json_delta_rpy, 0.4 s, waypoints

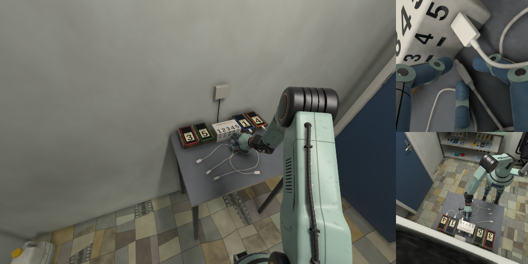R 577 -225 22, 75 17 -64, -63 -13 -77, 29, tips 0 -21 146, 20 12 147, -20 12 147. Base. Camera 50 183 713, 68 -23 -70, -32 -95 0

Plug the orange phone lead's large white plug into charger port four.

{"arm": {"position": {"x": -5.1, "y": 0.4, "z": 2.4}, "rotation": {"roll": 0.2, "pitch": -2.0, "yaw": -16.5}, "grip": 0.19, "thumb": {"thumb_x": 0.0, "thumb_y": 0.3, "thumb_z": 0.3}, "index": {"index_x": -1.0, "index_y": 0.0, "index_z": 0.0}, "middle": {"middle_x": 1.9, "middle_y": -1.3, "middle_z": 0.1}}, "base": {"forward": -0.1, "left": 0.0, "turn_left": 0.0}}
